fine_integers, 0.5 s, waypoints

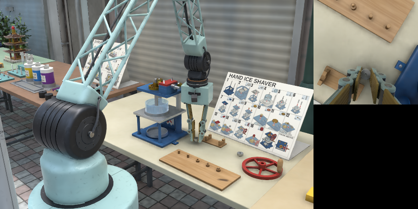R 119 -670 42, 0 -1 -100, 94 34 -1, 22. Base. Camera -679 415 686, 65 -68 -35, -73 -68 -3
11884,-67029,4224,18062,25698,-104,2186,0,0,0

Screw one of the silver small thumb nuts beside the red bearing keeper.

11896,-67047,21527,11315,29338,-30,0,-17,-6,0
